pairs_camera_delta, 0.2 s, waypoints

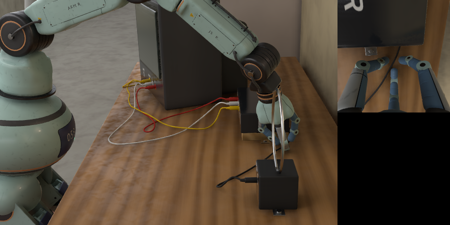R 303 76 1309, 35 77 54, 80 5 -59, 25, tips 0 -20 146, 19 11 147, -16 11 145. Base. Camera 569, -6 -93 -35

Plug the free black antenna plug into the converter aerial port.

position x=+1 y=+4 z=+2 grip=-8 thumb thumb_x=+0 thumb_y=+5 thumb_z=+0 index index_x=-5 index_y=-3 index_z=-1 middle middle_x=+1 middle_y=-2 middle_z=+1 | base forward=+0 left=+0 turn_left=+0.0
